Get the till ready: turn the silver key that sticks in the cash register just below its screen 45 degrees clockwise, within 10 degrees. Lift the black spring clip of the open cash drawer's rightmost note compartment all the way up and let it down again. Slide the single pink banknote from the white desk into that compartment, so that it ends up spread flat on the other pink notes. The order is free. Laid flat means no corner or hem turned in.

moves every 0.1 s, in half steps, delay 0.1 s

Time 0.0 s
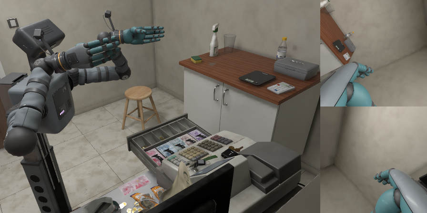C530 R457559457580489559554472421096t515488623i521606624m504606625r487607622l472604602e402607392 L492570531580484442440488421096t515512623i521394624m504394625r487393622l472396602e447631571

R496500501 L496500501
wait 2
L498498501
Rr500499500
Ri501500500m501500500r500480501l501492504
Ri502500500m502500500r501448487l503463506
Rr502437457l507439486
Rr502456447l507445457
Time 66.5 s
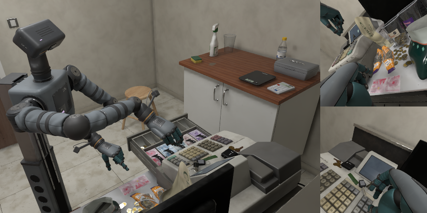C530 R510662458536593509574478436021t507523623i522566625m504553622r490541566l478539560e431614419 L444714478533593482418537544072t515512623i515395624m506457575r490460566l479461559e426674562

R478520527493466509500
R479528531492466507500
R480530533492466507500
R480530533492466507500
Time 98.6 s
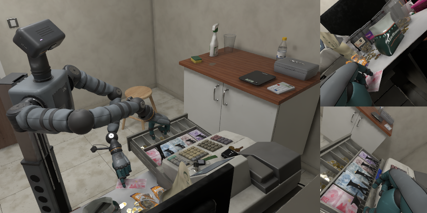C530 R494676490500600500584500555030t515516624i515578626m506543574r490540566l479539560e434613424 L446734478516592465463538585068t515512623i516402626m506457575r490460566l479461559e432664572

L499486496i500506501
L499482498
L498482501i499492499
L496486501i499487497
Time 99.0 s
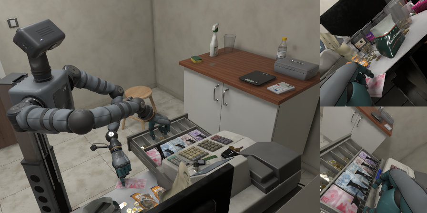C530 R494676490500600500584500555030t515516624i515578626m506543574r490540566l479539560e434613424 L446732478515593466463538585065t515512623i516408627m506457575r490460566l479461559e434661571

Li499488497
hold
hold
L499500498497496499500t500495501i500507501
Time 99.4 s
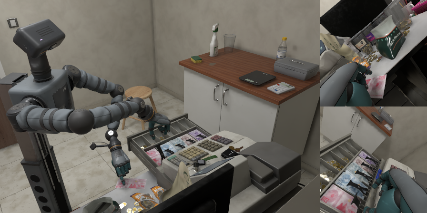C530 R494676490500600500584500555030t515516624i515578626m506543574r490540566l479539560e434613424 L446730478515593466463537585071t515512623i515396624m506457575r490460566l479461559e435660572

L497500497494492496500t500489501i500512501
L493500498491488493500t500485501i500512501
L493500498490486489500t500487500i500511500
L493502498489486487500t500488500i500512500
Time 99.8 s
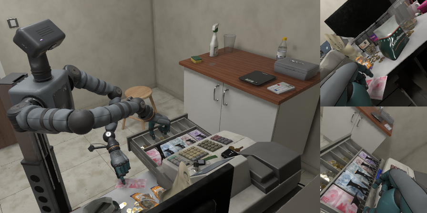C530 R494676489500600500584500555030t515516624i515578626m506543574r490540566l479539560e434613424 L446730478519591463460542581055t515502624i515407625m506457575r490460566l479461559e432663573

L492504496488484490500t500487500i500512500
L492504496488484490500t500486500i500512500
L492502496488484490500t500488500i500512500
L494502496488484490500t500491500i500511500
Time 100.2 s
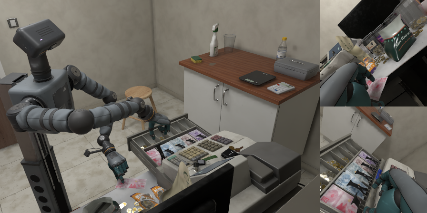C530 R494676489500600500584500555030t515516624i515578626m506543574r490540566l479539560e434613424 L445731477533584457454554571030t515484624i515423625m506457574r490460566l479461559e424670573

L494502496487484488500t500492500i500505500
L492502496487484488500t500500499i500504500
L492502495490484489500t501488497i502515496m500500498r500500498l500500499e484522478
L493504494490484489500t500498500i500502500m500499500r500500499l500500501
